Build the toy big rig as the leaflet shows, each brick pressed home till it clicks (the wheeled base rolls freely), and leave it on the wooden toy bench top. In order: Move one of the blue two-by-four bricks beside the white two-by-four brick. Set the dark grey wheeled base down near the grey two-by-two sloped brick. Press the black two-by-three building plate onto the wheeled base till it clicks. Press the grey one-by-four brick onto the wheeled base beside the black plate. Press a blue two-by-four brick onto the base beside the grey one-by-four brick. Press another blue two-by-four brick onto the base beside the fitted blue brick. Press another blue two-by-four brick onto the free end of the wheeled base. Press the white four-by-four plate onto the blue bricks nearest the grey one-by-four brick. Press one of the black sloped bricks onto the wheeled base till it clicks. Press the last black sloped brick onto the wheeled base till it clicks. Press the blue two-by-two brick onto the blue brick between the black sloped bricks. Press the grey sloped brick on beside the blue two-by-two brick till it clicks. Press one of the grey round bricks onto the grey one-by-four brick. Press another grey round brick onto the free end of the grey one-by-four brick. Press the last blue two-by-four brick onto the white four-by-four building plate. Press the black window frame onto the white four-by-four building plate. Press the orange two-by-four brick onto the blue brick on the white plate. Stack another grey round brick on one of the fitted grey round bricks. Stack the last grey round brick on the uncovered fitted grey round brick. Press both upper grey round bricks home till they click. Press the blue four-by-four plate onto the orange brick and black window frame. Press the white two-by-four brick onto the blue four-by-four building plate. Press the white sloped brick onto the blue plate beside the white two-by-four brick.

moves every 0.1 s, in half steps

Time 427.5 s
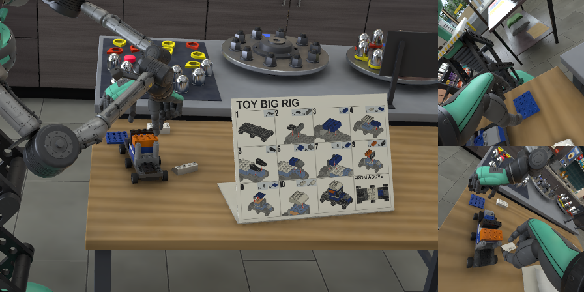C527 R474704672500600500518500598012t515529624i516567626m506544574r490540566l478539560e426677582 L443722721500600499597500525040t515491625i514416626m506457574r490460566l479461560e401651763

L500498500
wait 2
Li500498500
Lt500505501i500493501
Lt500512500i500486500
Lt501518499i501483499
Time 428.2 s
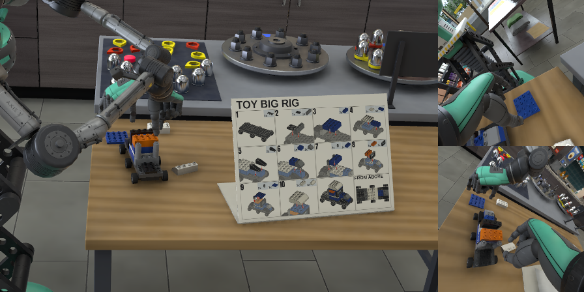C527 R474704672500600500518500598012t515529624i516567626m506544574r490540566l478539560e426677582 L443722721500600499597500525053t514499625i514406626m506457574r490460566l479461560e401650763

Lt501516498i501486498
Li501492498
Lt500504499i500497499
hold
hold
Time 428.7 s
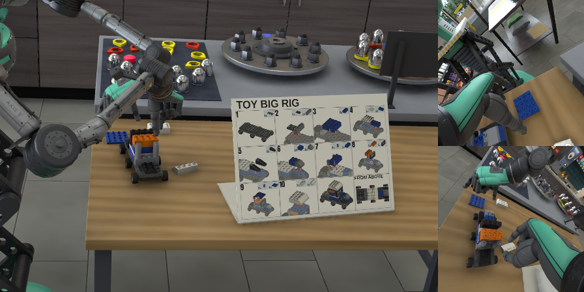C527 R474704672500600500518500598012t515529624i516567626m506544574r490540566l478539560e426677582 L443722721500600499597500525071t515512623i515395624m506457574r490460566l479461560e401650763

R495496496t500494500i499506499 L500502500t500495501i500506501
R491492494t500488500i499512499 L500504500t500490501i500512501
R483490489t500484500i499517500 L500506500t500488501i500512501
R478488486t500482500i500518500 L500506500t500489499i500508499
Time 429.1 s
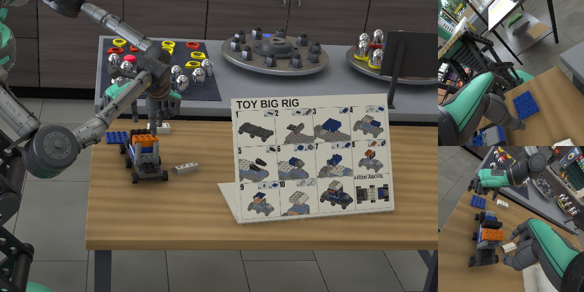C527 R472703671500600500518500598027t515519624i515577625m506544574r490540566l478539560e426677580 L443723721500600499597500525056t515503624i515407626m506457574r490460566l479461560e401651763

R471490478501502502500t500483500i500516500 L500508500502500499500t500489494i500508491
R464492476 L500508500t500488487i500510486
R458496470 L499510498t501489494i500506499
R456496470500502500500i500501500 L499512498t500486498i501513498m500500498r500499498l500499498
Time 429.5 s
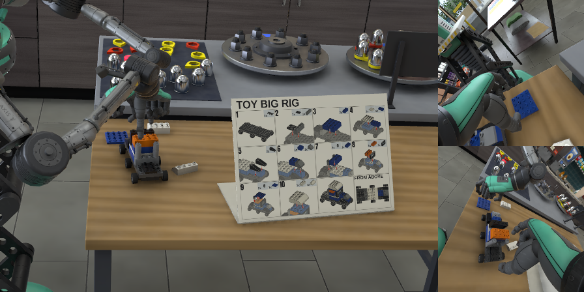C527 R465701666500600500519500598051t515503624i515593625m506544574r490540566l478539560e422679574 L443725721500600500597500525036t516488615i515418616m506457574r490460566l479461560e401651762

R454500468 L500512500t499500497i500501496m500500501r500500501l501500500
R453502469i500499500 L500510500t500496497i501506496m500500499r500500499l500500499
R454504468 L500508500t501488495i501511497m500500498r500500498l500500498
R454506468498502501500 L498506501t500504498i500496498m500500501r500500501l500500501
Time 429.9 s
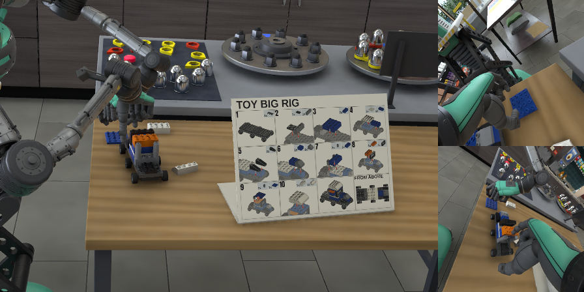C527 R456702659500600501520499598052t515502624i515592625m506544574r490540566l478539560e416680565 L443727721500600500597500525025t516481613i516425615m506457573r490460565l478461558e401652762

R458508470 L498504501t500501500i500500498m500500501r500500501l501500500
R463508474 Lt499508497i499493493m500500502l500500502
R469508480 L500502500t499505499i499495499
R476508485
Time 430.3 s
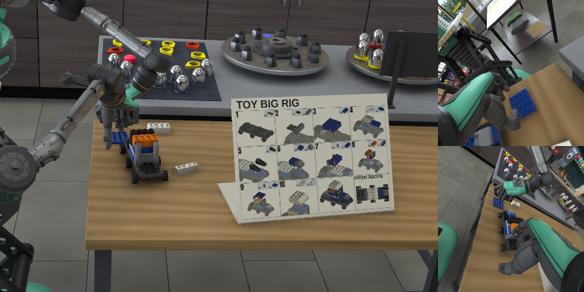C527 R448703653500600500521500598051t515502624i515592625m506544574r490540566l478539560e410679558 L443728721500600500597500525030t515484611i516423610m506457574r490460566l478461559e401653762

R483508489 Lt500503500
R490506492500502500500 L500498500
R495504496 Ll501500500
hold
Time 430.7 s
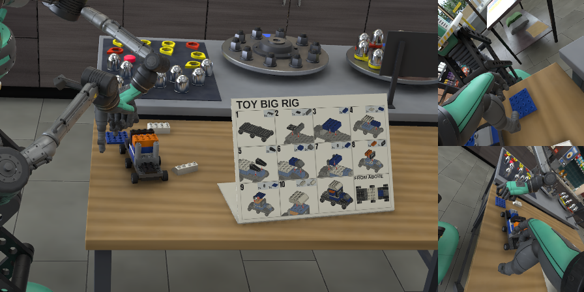C527 R445705652500600500522500598051t515502624i515592625m506544574r490540566l478539560e407679555 L443728721500600500597500525034t515487611i515419612m506457574r490460566l478461560e401653762

hold
hold
L501512502
L501524504
L499534503
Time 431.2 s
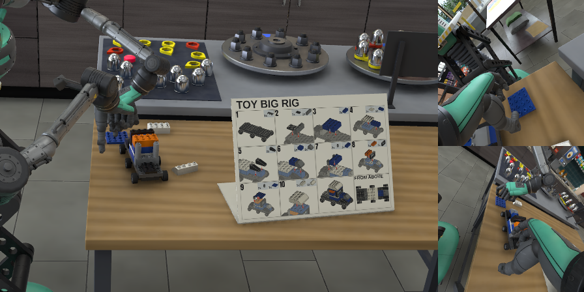C527 R445705652500600500522500598051t515502624i515592625m506544574r490540566l478539560e407679555 L443730721500600500597500525035t515487611i515419612m506457574r490460566l479461560e402654761

L499538503
L500532500
L500522500
L500510500499500498500
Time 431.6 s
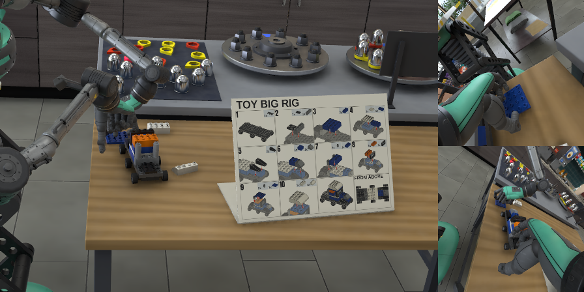C527 R445705652500600500522500598051t515502624i515592625m506544574r490540566l478539560e407679555 L443737722500600500597500525035t515487611i515419612m506457574r490460566l479461560e402656759

L500504500
hold
hold
L500502500t500501500
L500504500
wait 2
L500504500t501495496
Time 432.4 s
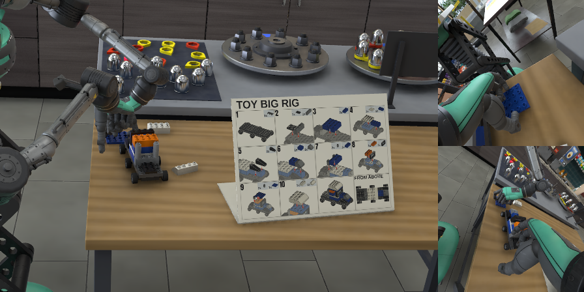C527 R445705652500600500522500598051t515502624i515592625m506544574r490540566l478539560e407679555 L444737722501600499597499525035t515487610i515419612m506457574r490460566l479461560e402657759

L500506500
L500506500
L500504500t500499500i500502500
Lt500497500i501507499m500500498r500500499l500500499
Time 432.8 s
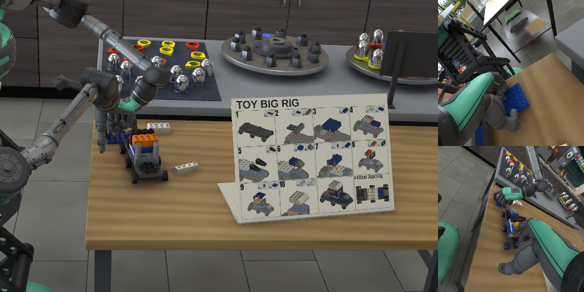C527 R445705652500600500522500598051t515502624i515592625m506544574r490540566l478539560e407679555 L444738722501600499597500525032t516484607i515417612m506457574r490460566l479461560e402657759

Lt500493499i501511498m500500497r500500497l500500497
R500498500 L500504500500500500500t501491499i502512499m500500497
Lt501490498i502512498m500500497r500500497
Lm500500497r500500497l501499498
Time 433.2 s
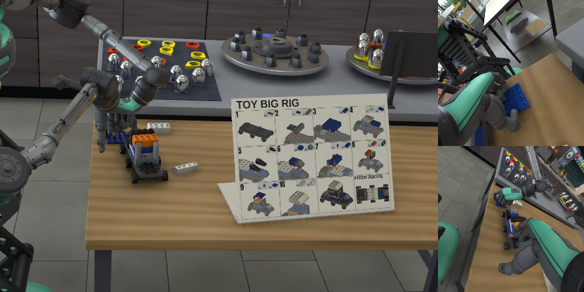C527 R445704652500600500522500598051t515502624i515592625m506544574r490540566l478539560e407679555 L443738721500600499597500525032t516484608i515419611m506457571r490460563l479461557e402657759

Lt500490498m500500497l501499498
Lm500500497r500500497l501499498
Lm500500497r500500497l500500498
L500502500
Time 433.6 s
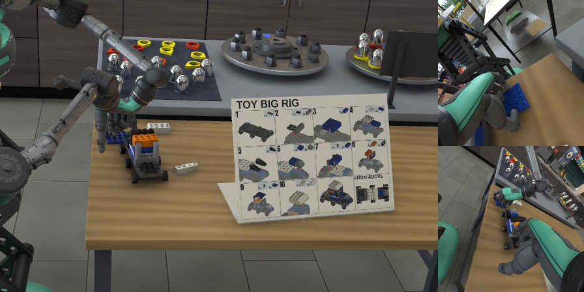C527 R445704652500600500522500598051t515502624i515592625m506544574r490540566l478539560e407679555 L443738721500600499597500525032t516484608i515419611m506457567r491460559l479460554e402657759

L500486500m500500497r500499497l500500498
R500500500 L503464498e499480510
L508432487500498500500e503470512
L513410477m500499498r499499499l500499499e508468509
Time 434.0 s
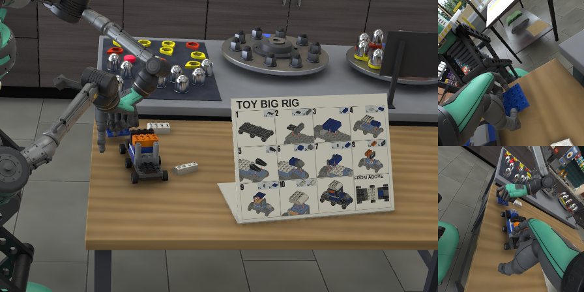C527 R445705652500600500522500598051t515502624i515592625m506544574r490540566l478539560e407679555 L445728720500600499597500525029t516482608i516422611m506456564r491459557l479460552e402654760

L520402465502498499500e516472499
L528406452503498501500e527476487
L537416437501496502500r500498499l500499499e542480469
L544430425
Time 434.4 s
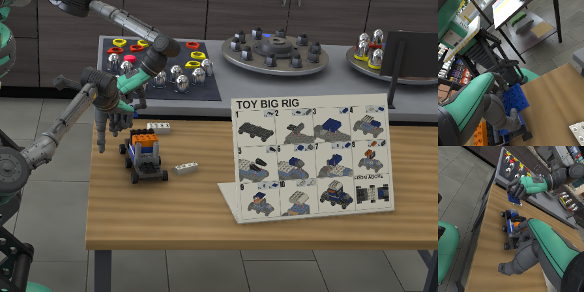C527 R445705652500600500522500598051t515502624i515592625m506544574r490540566l478539560e407679555 L451710709500600500596500527029t516482608i516422611m506455563r490458556l478458551e408648758

L551446415500498500500
L553468410502498499500
L551492411502498499500
L548510417502498499500
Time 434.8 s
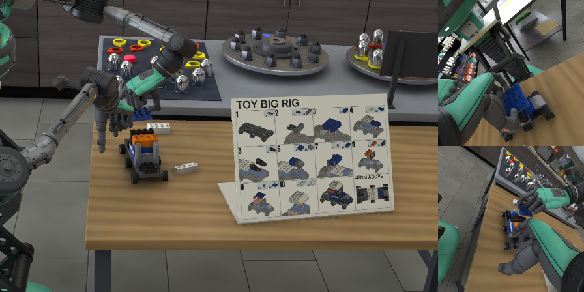C527 R445705652500600500522500598051t515502624i515592625m506544574r490540566l478539560e407679555 L462704691500600501596500528029t516482608i516422611m506455563r490457556l478458551e420648743

L535524438e533504434
L522526464
L510518486499498498500
hold
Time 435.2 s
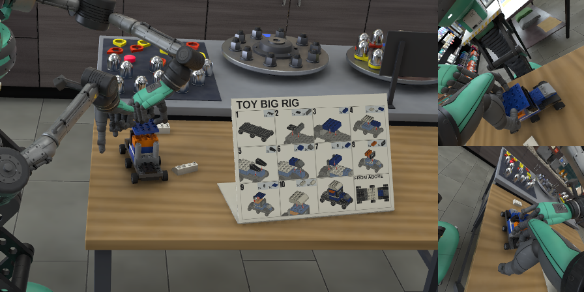C527 R445705652500600500522500598051t515502624i515592625m506544574r490540566l478539560e407679555 L466708684500600501595500530029t516482608i516422611m506455563r490457556l478458551e425649733

hold
hold
L500506500497502507500
L503512501496504512500
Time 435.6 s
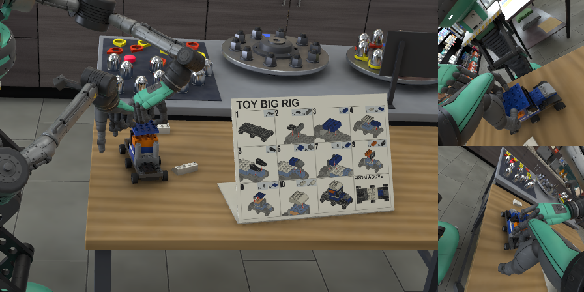C527 R445705652500600500522500598051t515502624i515592625m506544574r490540566l478539560e407679555 L466709684497600500596503529029t516482608i516422611m506455563r490457556l478458551e425649733

L500516500497504509500
L500514500
L498508501
hold
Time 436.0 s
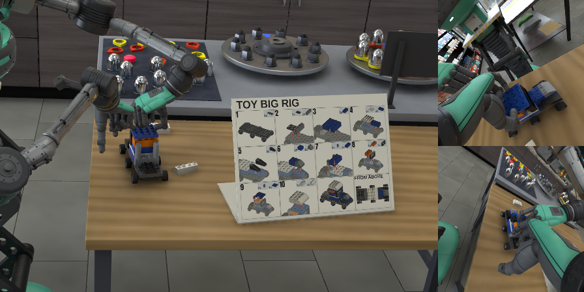C527 R445705652500600500522500598051t515502624i515592625m506544574r490540566l478539560e407679555 L466712684494600499596506527029t516482608i516422611m506455563r490457556l478458551e426651730

hold
L500500500
hold
L500500500501498502500
L501502502
hold
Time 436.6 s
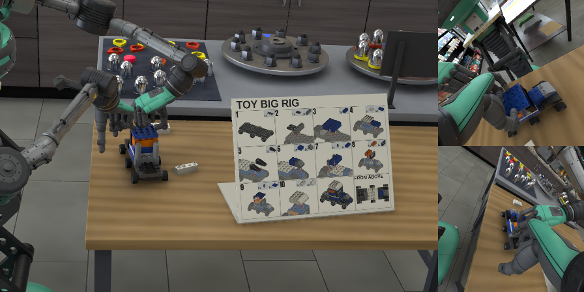C527 R445705652500600500522500598051t515502624i515592625m506544574r490540566l478539560e407679555 L466712684494600499596506528029t516482608i516422611m506455563r490457556l478458551e426651729

L500504500
L499504498
L500504500
hold
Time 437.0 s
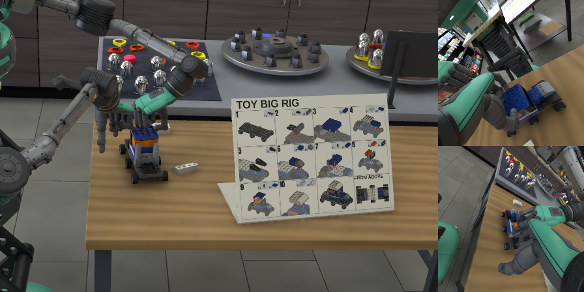C527 R445705652500600500522500598051t515502624i515592625m506544574r490540566l478539560e407679555 L466713684494600499596506528029t516482608i516421611m506455563r490457556l478458551e426651729

hold
hold
L500508500
L500512500
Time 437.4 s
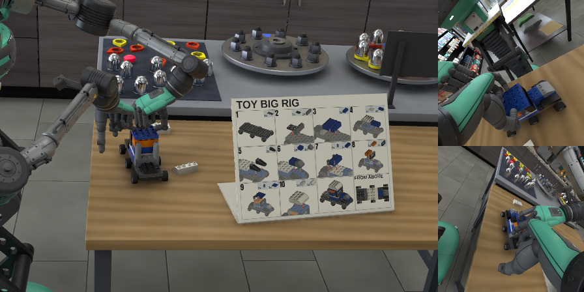C527 R445705652500600500522500598051t515502624i515592625m506544574r490540566l478539560e407679555 L466713684494600499596506528029t516482607i516421611m506455563r490457556l478458551e426651729

L498516501501500497500t501492498i501510495m500499500
L498520501
L498524501
L498526501
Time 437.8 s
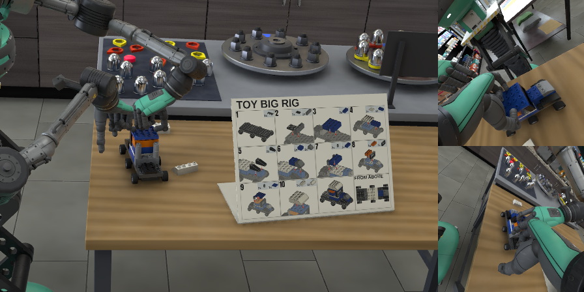C527 R445704652500600500522500598051t515502624i515592625m506544574r490540566l478539560e407679555 L466714684495600499596505528030t516482606i516421608m506455563r490457556l478458551e425652729

L498528501502500499500
L498532501
L497536502502500499500
L497538502501500497500
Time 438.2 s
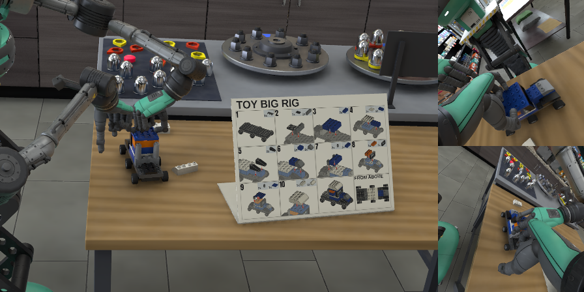C527 R445704651500600500522500598051t515502624i515592625m506544574r490540566l478539560e407679555 L467714683497600500596503528030t516482606i516420607m506455563r490457556l478458551e425652729

L498538504503500493500
L496536505503498491500
L496536505502498499500
L498534504498500508500i501510501
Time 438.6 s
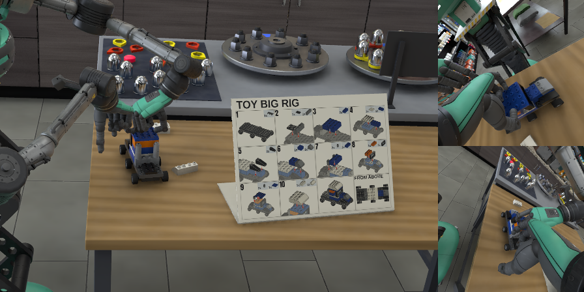C527 R445704651500600500522500598051t515502624i515592625m506544574r490540566l478539560e407679555 L467715684502600501596498528030t516482606i516421606m506455563r490457556l478458551e425652731

hold
hold
hold
hold
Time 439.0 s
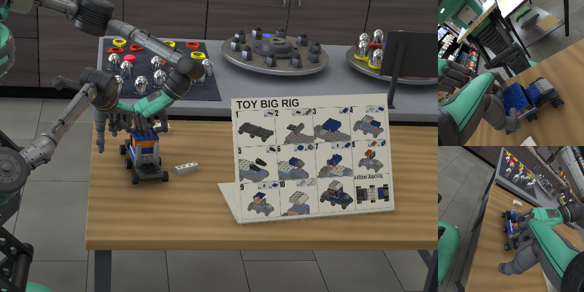C527 R445704651500600500522500598051t515502624i515592625m506544574r490540566l478539560e407679555 L467715683500600500596500528030t516482606i516420606m506455563r490457556l478458551e425652730

hold
hold
L498526504
L498518504
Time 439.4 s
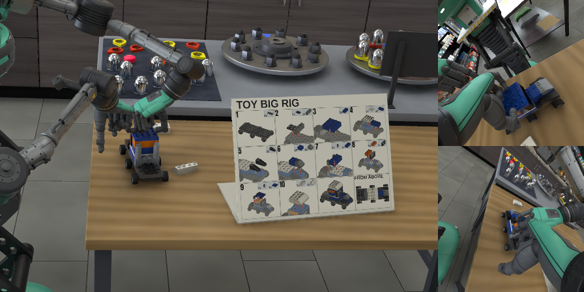C527 R445704651500600500522500598051t515502624i515592625m506544574r490540566l478539560e407679555 L467715684500600500596500528030t516482606i516420607m506455563r490457556l478458551e425652730

L498510504
L497502502
L498498501t501495501i501507502m500501502r500501502l500501501
L500496500t500501503i500501504m500502507r500501503l501502505
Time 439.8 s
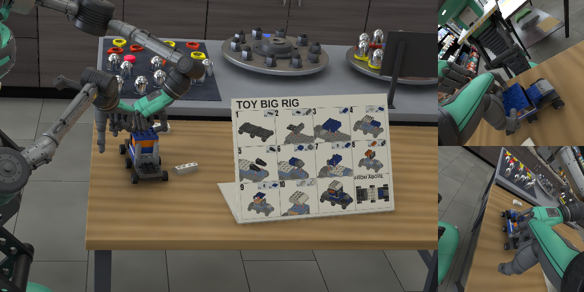C527 R445705652500600500522500598051t515502624i515592625m506544574r490540566l478539560e407679555 L466714684498600500596502528030t516482607i516421608m506455563r490457556l478458551e425652731

L500492500t499505504i499497505m500500508r500502508e503490501
L500492500t499506503i499496504m500501509r500501505l500501504
Lt499506503i499495503
L500500500t500503502i500498501r500500502l500500502
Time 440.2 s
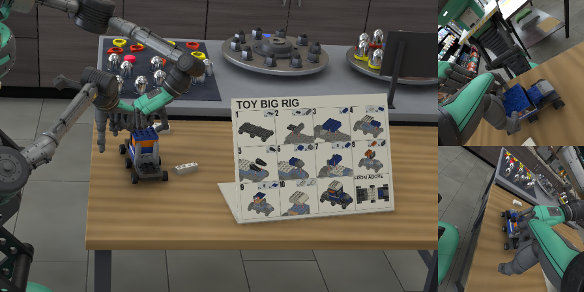C527 R445704652500600500522500598051t515502624i515592625m506544574r490540566l478539560e407679555 L466713684498600500596501528035t515488611i515419613m506457573r490459562l478460556e425651731

Li500499500
Li500499500r500500502
Lr500500502l500500501
Ll500500501
L500498500r500501501
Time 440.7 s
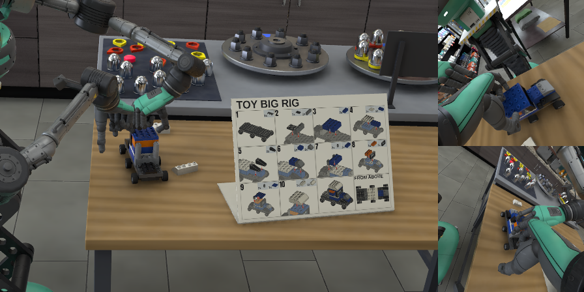C527 R445704652500600500522500598051t515502624i515592625m506544574r490540566l478539560e407679555 L466713684498600500596502528037t515489613i515418614m506457574r490459565l478460558e425651731

L500486500r500501501
L500472500l501501501
L500466500
L500468500
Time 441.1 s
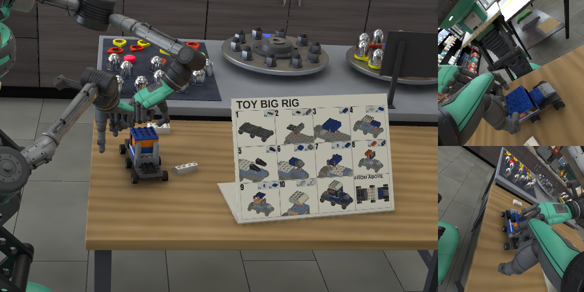C527 R445704652500600500522500598051t515502624i515592625m506544574r490540566l478539560e407679555 L466707684498600500596501528037t515489613i515417614m506457574r490460566l479461559e425649732

L500480500
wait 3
Li500499501
Lt501504505i499494506
Lt501512510i499486510
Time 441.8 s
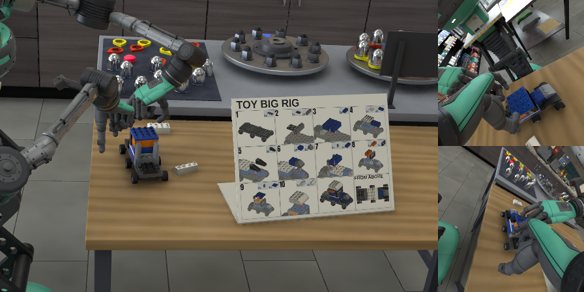C527 R445705652500600500522500598051t515502624i515592625m506544574r490540566l478539560e407679555 L466706684498600500596502528039t515490614i515415616m506457574r490460566l479461559e425648732

Lt498519510i500481509
Lt500519506i501484504
Lt502512501
Lt501505500
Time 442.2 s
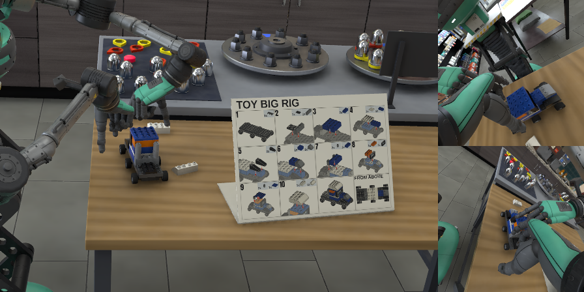C527 R445705652500600500522500598051t515502624i515592625m506544574r490540566l478539560e407679555 L466706684498600500596502528070t515511623i515395624m506457574r490460566l479461559e425648732

hold
hold
hold
R512492489 L501498504500492500500t499495501i500510502
R528484474 L499496510500484500500t499491501
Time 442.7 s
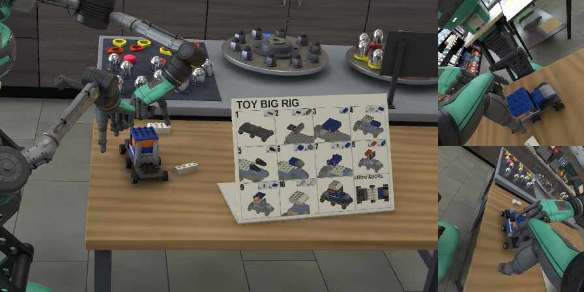C527 R447704650500600500522500598051t515502624i515592625m506544574r490540566l478539560e407678555 L467706685498600500595501532066t515509624i515399625m506457574r490460566l479461559e425648733

R551484454 L501494516500476500500t500492501i500509501
R566490441 L502494521500468500500t500494500i500505500
R577498432 L502494525500462500500t500495500i500504500
R574506434 L502496528500462500500t500497500i500501500e480496542
